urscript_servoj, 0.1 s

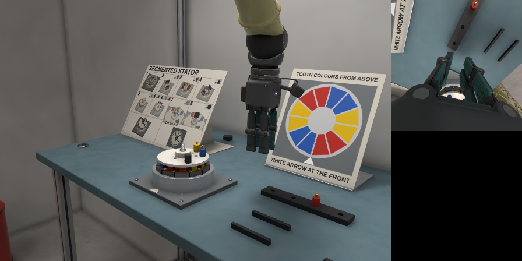R joints 142 31 7 101 -40 -46 92, 737 -402 133, 0 1 -100, -97 -23 -1, 26. Torso joints 656. Base. Camera 92 -854 368, 67 70 -26, 72 -69 0
servoj([2.4750, 0.5370, 0.1216, 1.7688, -0.6975, -0.8071, 1.6089])
rq_move(195)
set_torso([0.656])
set_base([0.000, 0.000, 0.0000])

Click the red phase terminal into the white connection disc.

servoj([2.4307, 0.6291, 0.1307, 1.6856, -0.7749, -0.8541, 1.3964])
set_torso([0.657])
set_base([0.000, 0.000, -0.0004])
